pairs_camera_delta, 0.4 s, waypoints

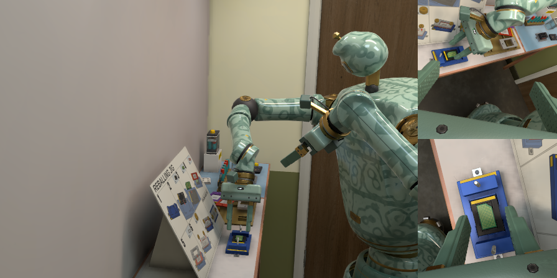R 85 250 1351, -9 98 -18, -98 -6 18, 43. L 225 26 1170, -41 43 81, 66 -47 59, 110. Camera 1307, 2 -97 -22

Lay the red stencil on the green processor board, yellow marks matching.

R: position x=-4 y=-29 z=+57 rotation rx=+0.5 ry=+26.7 rz=+6.4 grip=+15 | L: position x=+0 y=+0 z=+0 rotation rx=-0.1 ry=+0.0 rz=+0.0
